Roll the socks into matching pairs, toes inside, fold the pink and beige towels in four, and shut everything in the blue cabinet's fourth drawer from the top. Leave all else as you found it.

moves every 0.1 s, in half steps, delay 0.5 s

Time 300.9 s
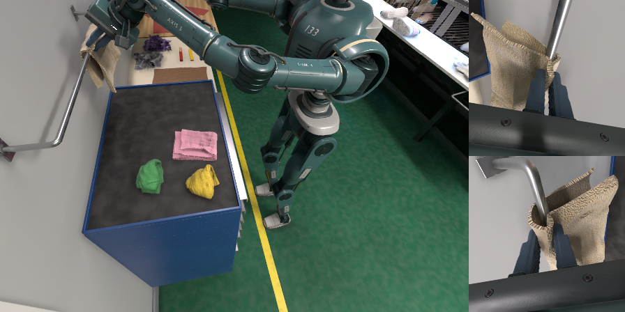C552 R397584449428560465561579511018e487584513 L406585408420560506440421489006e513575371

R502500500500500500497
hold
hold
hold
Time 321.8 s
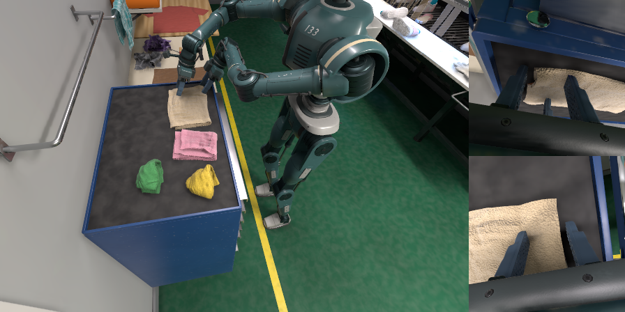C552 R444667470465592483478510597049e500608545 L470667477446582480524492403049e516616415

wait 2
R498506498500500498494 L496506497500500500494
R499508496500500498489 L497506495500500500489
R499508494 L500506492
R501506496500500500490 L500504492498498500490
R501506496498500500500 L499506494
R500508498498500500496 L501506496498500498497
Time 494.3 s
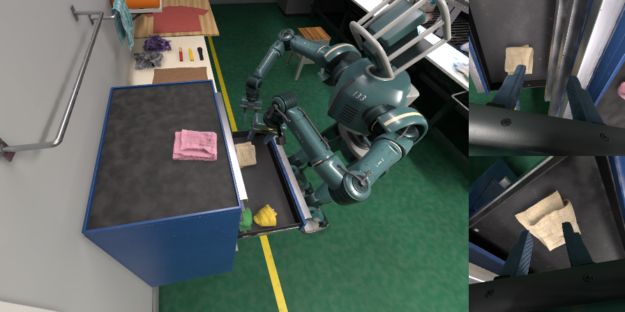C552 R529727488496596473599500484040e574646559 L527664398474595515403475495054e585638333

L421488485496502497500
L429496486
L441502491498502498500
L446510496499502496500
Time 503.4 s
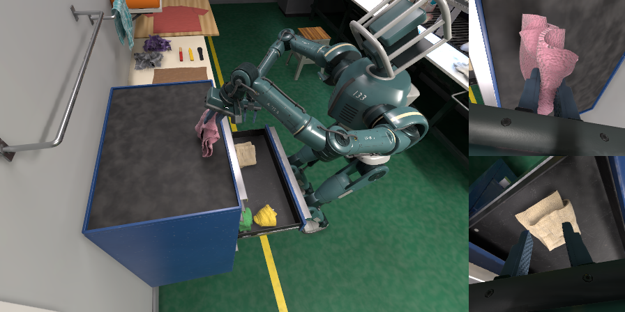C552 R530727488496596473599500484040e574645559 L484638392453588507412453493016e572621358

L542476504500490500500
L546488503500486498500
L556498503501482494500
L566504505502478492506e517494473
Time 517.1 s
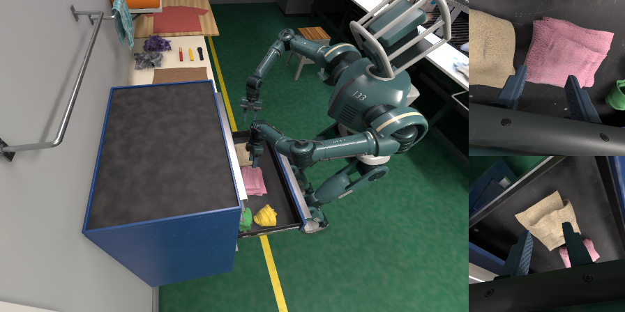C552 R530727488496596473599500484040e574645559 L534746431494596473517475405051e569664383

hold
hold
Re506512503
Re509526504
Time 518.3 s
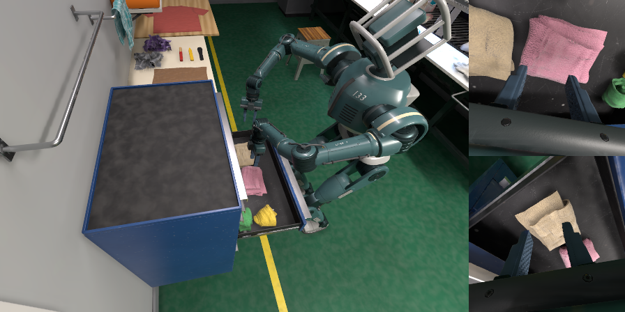C552 R529727488496596472599500484040e576652560 L535741430493597478517479404051e568661377

Re513534496
R502502500e515538495
Re516540493
Re514540489
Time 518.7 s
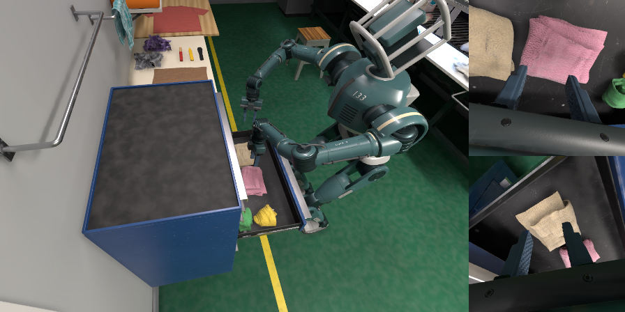C552 R529727488496596473599500484040e579658560 L535741430493597478517479404051e568662377

Re515542487
R505502507497496504460e524528501 L500494500502500500509
R516500523493490513500e543490529 L500482498506500501500
R523498537491484523500 L502470492508500502500
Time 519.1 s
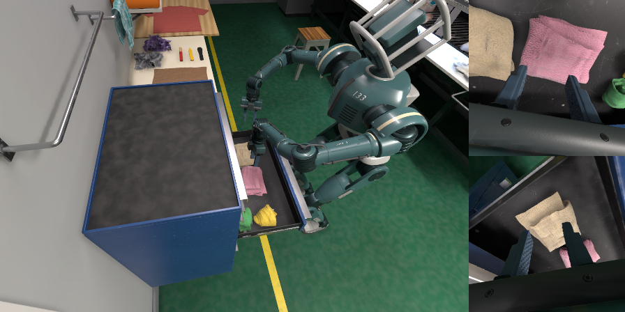C552 R530727488495596473599500484040e582666559 L535741430493597478517479404051e568662377

R528500536489480524500 L504468489507500503500
R528500532490480522500 L505470483509500504500e502480458
R529500528490480522500 L504470478510500502500e505478452
R534500523489480524500 L507468475510500502500e508478451
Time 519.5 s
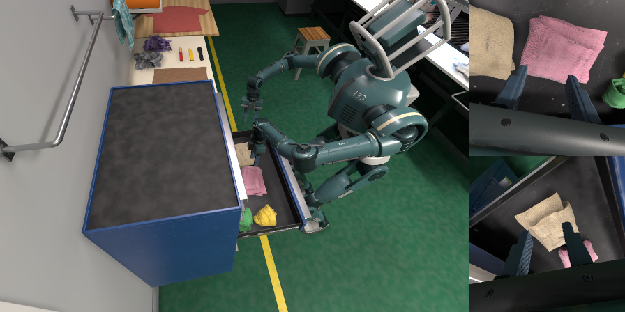C552 R530727489494596471599502486040e586674558 L535740430493597479517480403055e568661377

R535502519487482524500 L510468471509500504500
R536502515488482522500 L508468467509500504500
R537502511488480522500 L508470467510500502500
R539502510489480524500 L509468465508500502500
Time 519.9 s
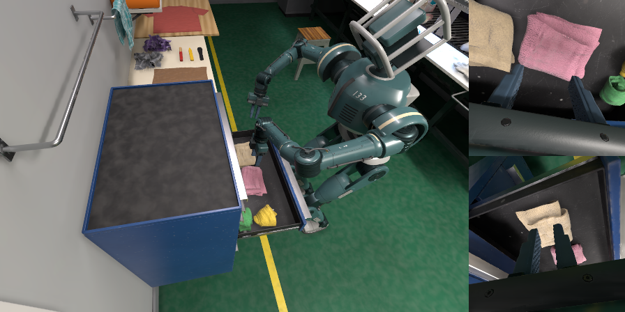C552 R537727497482591462598519499014e597661568 L535733426490598486518488402060e569658369

R537504511491486527500e488442489 L512468461506500501500
R538504505491490525500e489462492 L514472460504500499500e512490472
R538504495492492521500e506492501 L514476460e518482461
R536506493492494521500 L514478462
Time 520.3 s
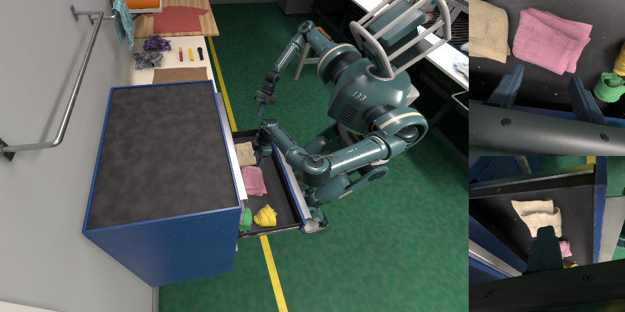C552 R545727501473583451593537510000e602640573 L537726420488599493518495402060e571653357

R538510493492496521500 L515476456500500498500
R547514489491496523500 L520470441
R556518484491494527500 L524466427500500498500
R558520483490494531500 L528466420501500496500
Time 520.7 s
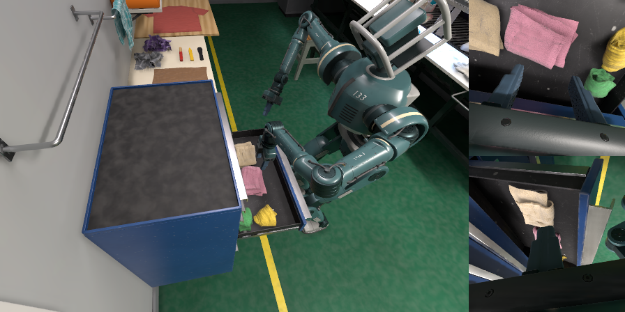C552 R553728503463573443583554516000e600628571 L540719412488599497518499402060e576650346

R552522482490494531500 L531468416
R547524481490496529500 L531470416501500496500e569476440
R543524480490496529500 L531472416
R534526482491496527500 L530476418
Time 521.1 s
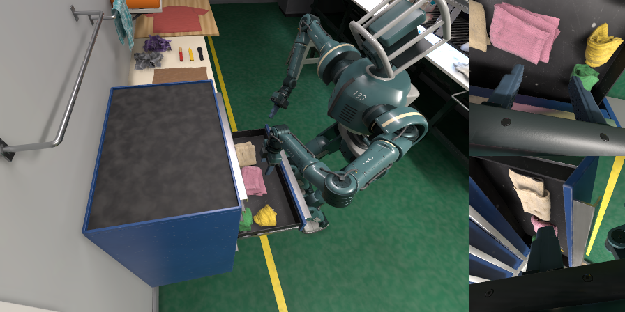C552 R563730500453562437572568514000e602631572 L544713400489599498518500402060e582646337

R523528484493498523500 L531478416498500498500
R520534483496502522500 L532480410
R515538485498502520500 L532482408
R513538486498502520500 L531484414500500500500
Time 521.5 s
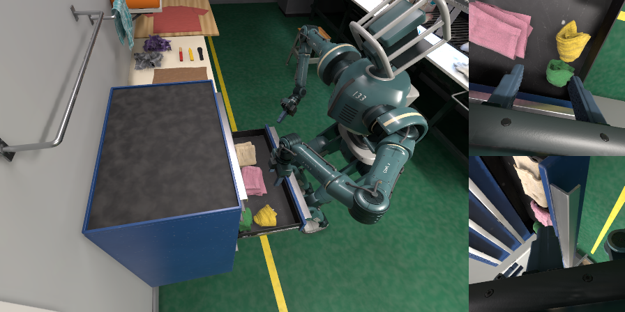C552 R574735497443545431554584510000e605643573 L550706382491600499518500402060e596641323

R511534488499504518500 L529486426e573490482
R507522487499504514500 L524492448
R498514487500502510500 L517498467
R486508489 L512502480
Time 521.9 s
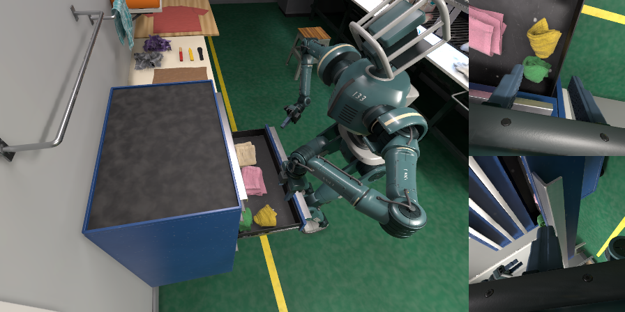C552 R579742493436531430537592507000e610659572 L557701362492600498518500402060e614640313

R482504490 L508500489
R489502496 L503500496500500500500
L500500498
hold
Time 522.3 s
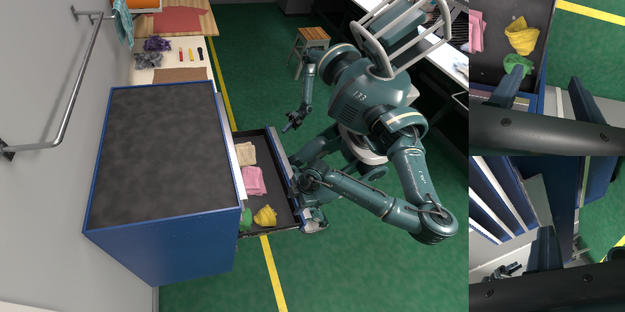C552 R581748490431522431526597505000e616671568 L563699348492600498518500402060e629638308

R500500500
hold
R498500500
R496500499
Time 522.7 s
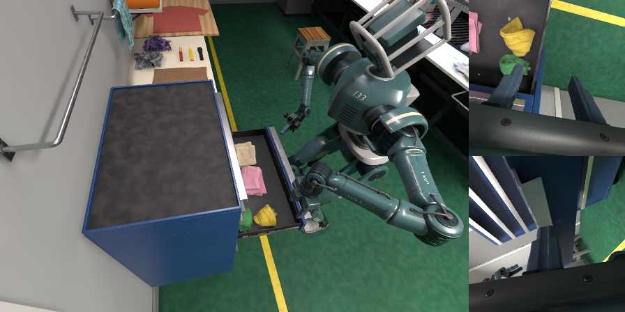C552 R579749488431521431524597505000e616673567 L564699346492600498518500402060e633639308

R492500498
R492500498
R490500498
R488500498
R488500498498498500500
R488502498
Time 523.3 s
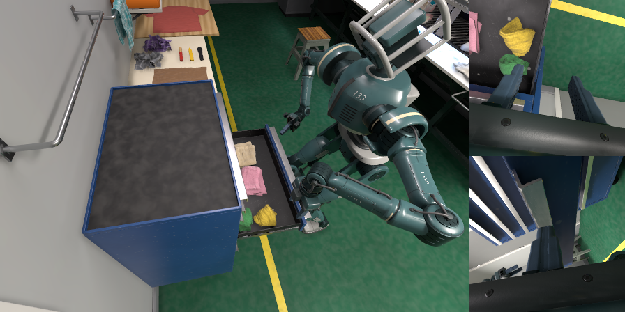C552 R578749488431521431525597505000e616673567 L564699346492600498518500402060e633639308

R488502498
R486500497
R484500497
R480500496
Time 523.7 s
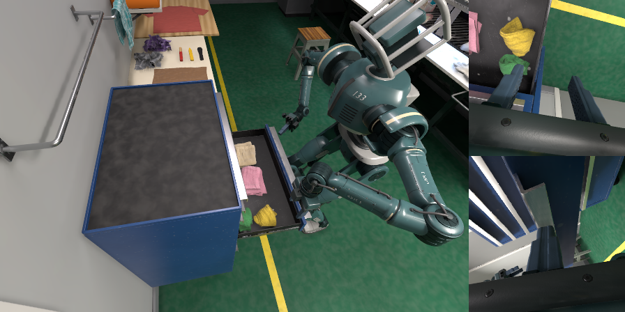C552 R576749488431521431524597505000e615673567 L564699346492600498518500402060e633639308

R478500496
R478500496
R476500495
R473500495
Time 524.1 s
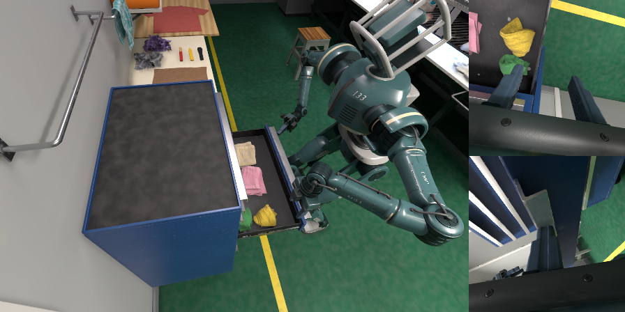C552 R574749487432521430525597504000e614674567 L564699346492600498518500402060e633639308

R468500496500502500500
R468500496500504500500
R466500495
R462500495502504502500
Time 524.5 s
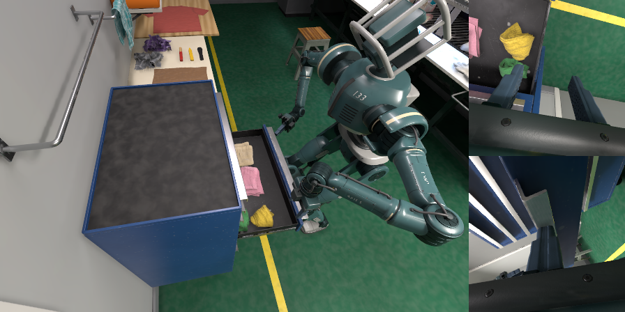C552 R570749487432521430525597504000e614674566 L564699346492600498518500402060e633639308

R458500494
R458500494502504502500
R456500494
R456500494500504500500
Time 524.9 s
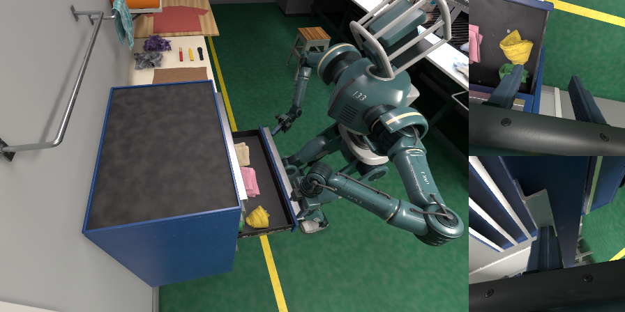C552 R565749486431521430525597504000e612675566 L564699346492600498518500402060e633639308

R456500494500504500500e485510491
R458500494500504502500e483510491
R458500494500504502500
R458500494500504502500
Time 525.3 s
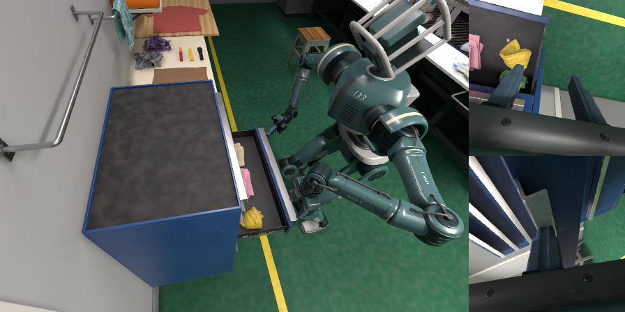C552 R557749484430520432524597504000e611677564 L564699346492600498518500402060e633639308

R460500494502504502500
R464500497
R468500498500504500500
R470500498
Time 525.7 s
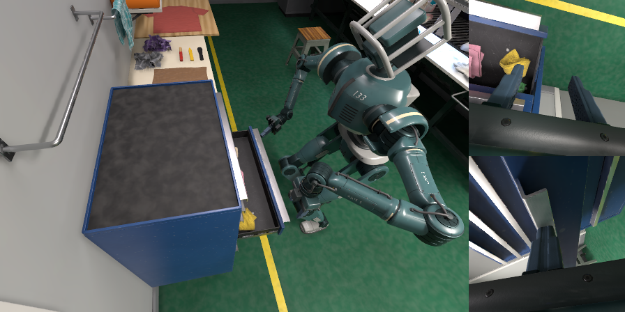C552 R548749482428520433523597504000e608680562 L564699346492600498518500402060e633639308

R474500499
R478500500
R480498500
R482498500
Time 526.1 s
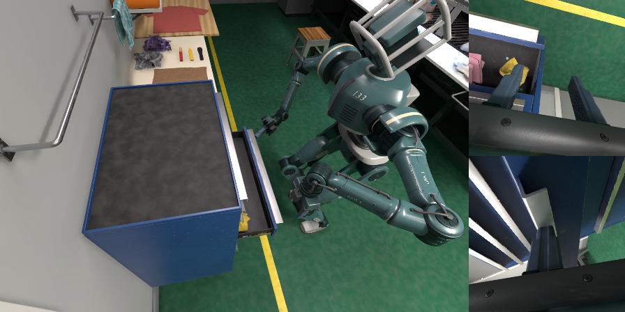C552 R540749481427519435522597504000e606682560 L564699346492600498518500402060e633639308

hold
R494500501500502502500
R498500502
hold
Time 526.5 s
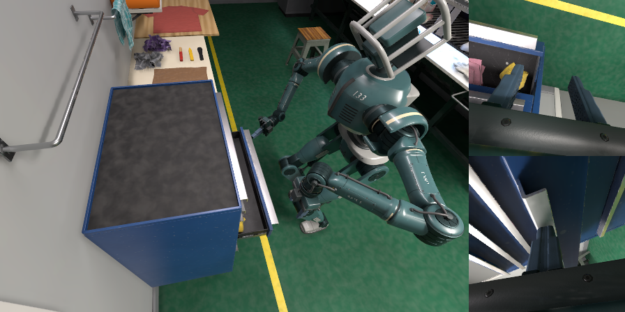C552 R535749480426519435522597504000e605684559 L564699346492600498518500402060e633639308

R496500501
R489500502502502500500
R484500501
R478500500
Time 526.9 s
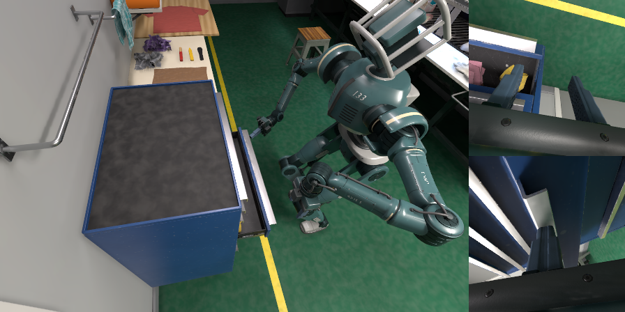C552 R533749479426519436522597504000e604684558 L564699346492600498518500402060e633639308

R475500501
R471500501500504502500
R468500498502506502500
R462500497502506502500
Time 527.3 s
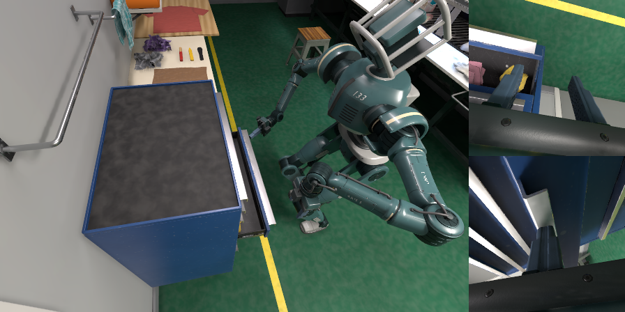C552 R532749479425519436522598504000e604685558 L564699346492600498518500402060e633639308

R458500496500506500500
R454500495500506500500
R454500495502506502500e481512482
R454500495502506502500
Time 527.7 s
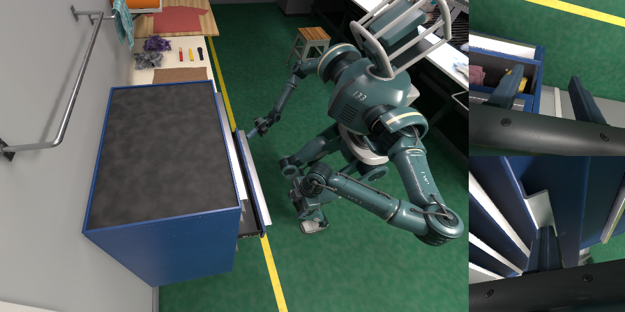C552 R527749479425519437521598504000e603686557 L564699346492600498518500402060e633639308

R454500495502506502500
R456500496500506502500
R460500496500506502500
R466500497
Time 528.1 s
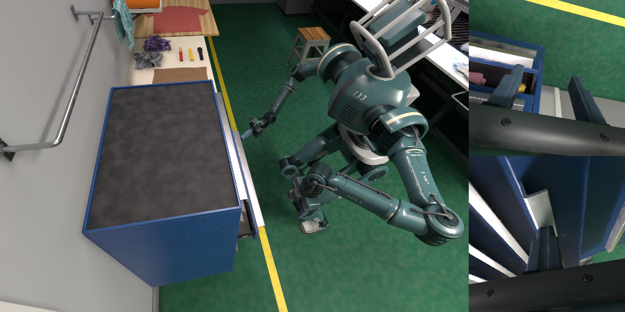C552 R519749477422519440521598504000e601689553 L564699346492600498518500402060e633639308

R470500496502506500500
R476500497502506500500
R480500498500506502500
R482500500
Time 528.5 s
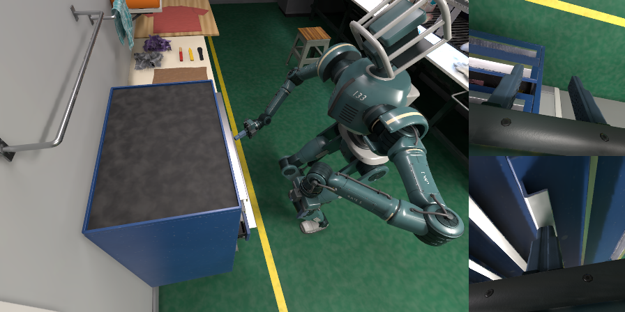C552 R510749475420518443519598504000e597692549 L564699346492600498518500402060e633639308

R484500501500504500500
hold
hold
hold
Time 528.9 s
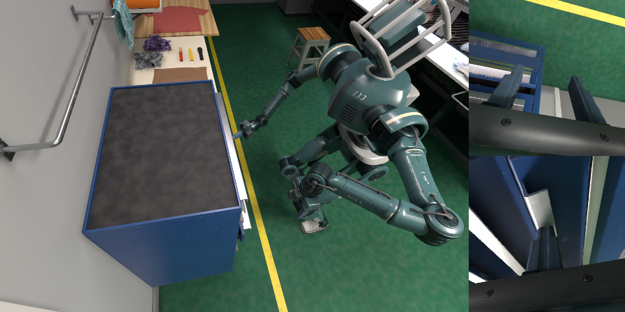C552 R505749474418518446519598504000e595695546 L564699346492600498518500402060e633639308

hold
R496500501
R492500500
R490500500
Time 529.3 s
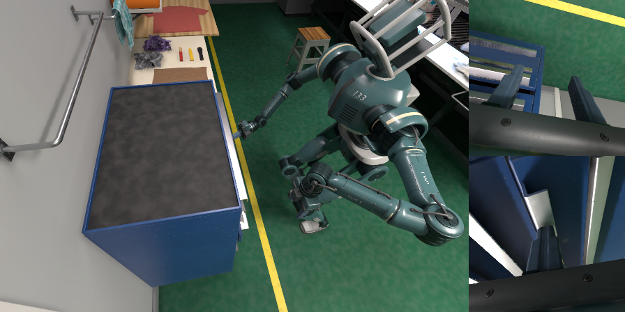C552 R502749474417518447519598503000e594696544 L564699346492600498518500402060e633639308

R488500500
R488500500
R488500500
R488500500
R488500500
R490500500
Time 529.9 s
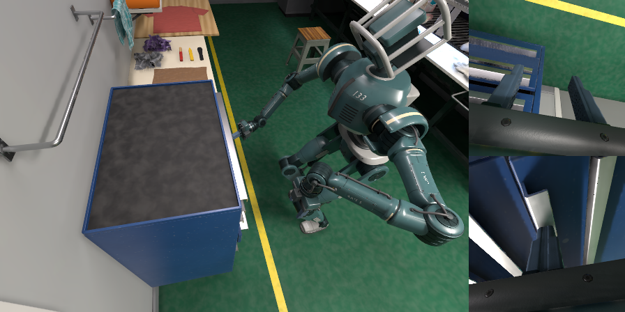C552 R501749474417518447519598503000e594696543 L564699346492600498518500402060e633639308

R492502498
R493502497
R493500497
R492500498
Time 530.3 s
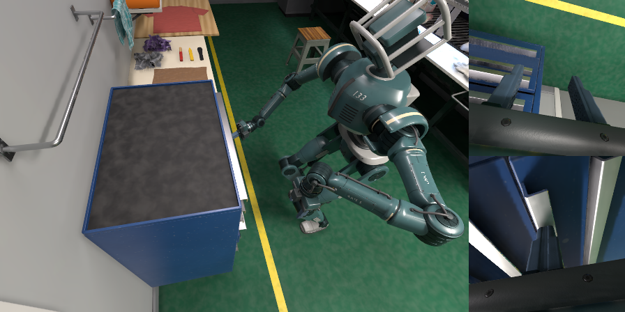C552 R499749473417518447519598503000e592696542 L564699346492600498518500402060e633639308

R490500498
R490500498
R493500497
R492500498
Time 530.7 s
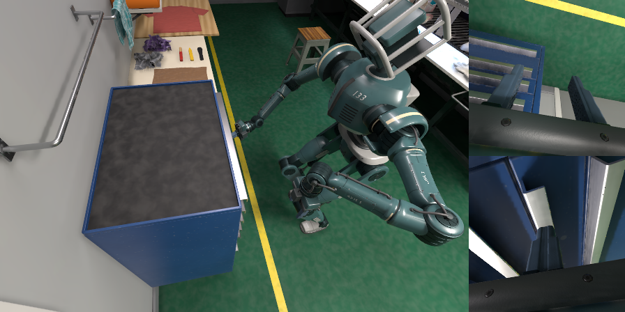C552 R497749473417518447519598503000e591696541 L564699346492600498518500402060e633639308

R490500498
R486500497
R482500497
R500502500
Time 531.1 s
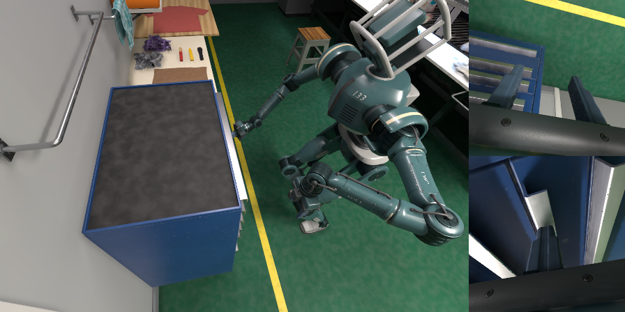C552 R495749473417518447519598503000e589696540 L564699346492600498518500402060e633639308

R500500500
hold
R498498500
hold
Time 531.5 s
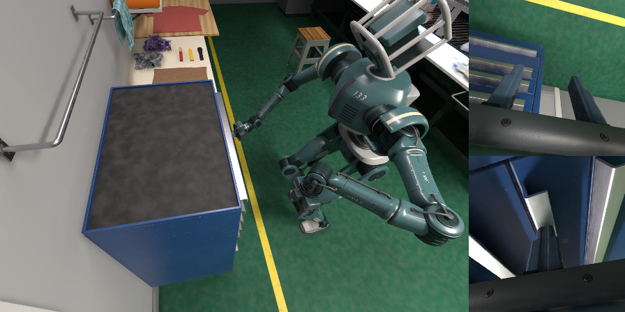C552 R495749472417517447518598503000e589696540 L564699346492600498518500402060e633639308

hold
hold
hold
R511498506 L500500500500500500540
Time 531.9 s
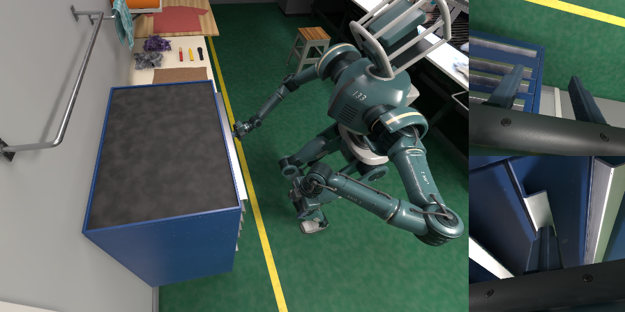C552 R495749472417518447519598503000e589696540 L564699346492600498518500402060e633639308

R526496515 L500500500500500500540
R535496519 L500500500500500500540
R535494521502500502540 L500500500500500500538
R537494521500500502540
R538494524500500500540
R540492524500500500540
R542490526500500500540
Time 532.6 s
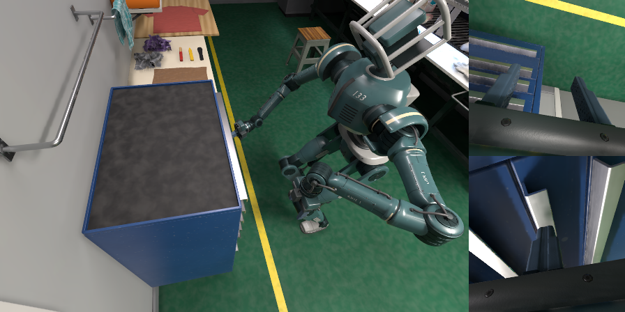C552 R497749474417518447519598503000e592696542 L564699346492600498518500402072e633639308

R543488529500500500540e522472535
R545486531500500500540
R549484532500500500540
R548482534500500500540
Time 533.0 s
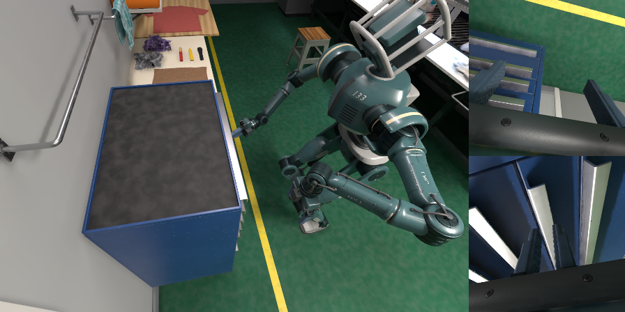C552 R504748478417517448518598503017e598694548 L564699346492600498518500402104e633639308

R550482534500498500540
R548482534500498502535
R531488520
R509496506
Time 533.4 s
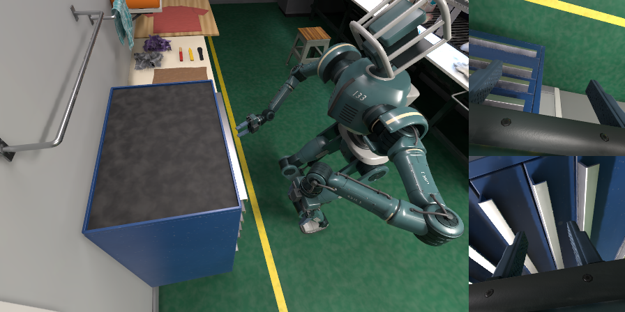C552 R514745484416518448518598504053e603688555 L564699346492600498518500402110e633639308

hold
hold
R500500500
hold
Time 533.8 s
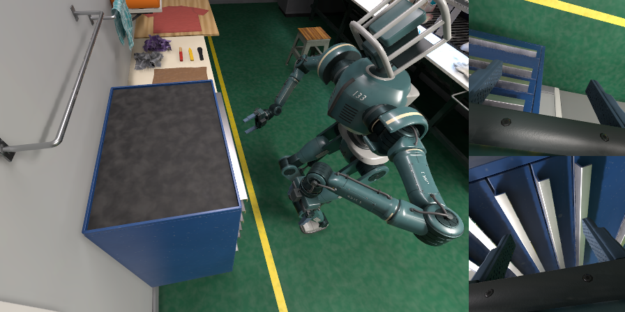C552 R526741493417518448518598504093e608679563 L564699346492600498518500402110e633639308

hold
hold
hold
hold
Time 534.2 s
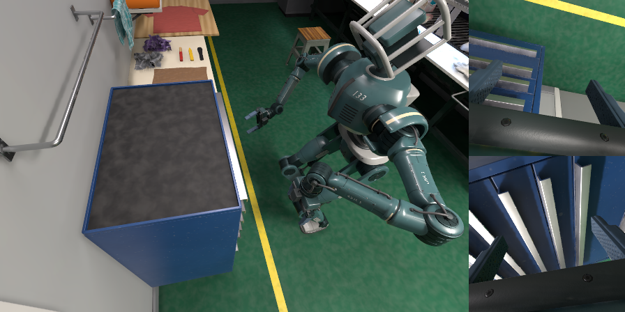C552 R527740494417517447518598504110e609678563 L564699346492600498518500402110e633639308

hold
hold
hold
hold
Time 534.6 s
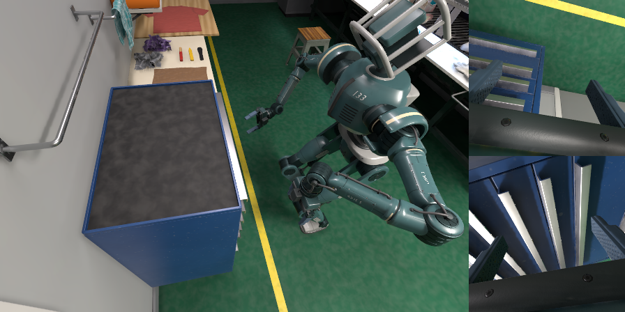C552 R527740494417517447518598504110e609678563 L564699346492600498518500402110e633639308

hold
hold
hold
hold
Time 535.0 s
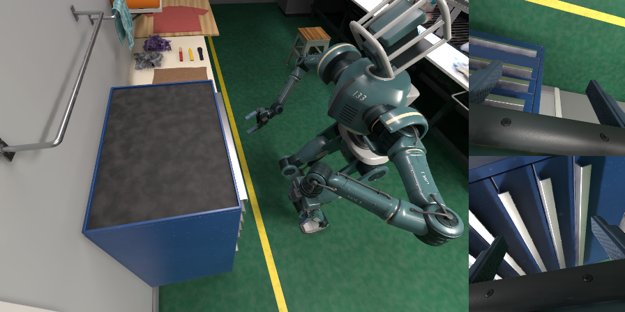C552 R527740494417517447518598504110e609678563 L564699346492600498518500402110e633639308

done
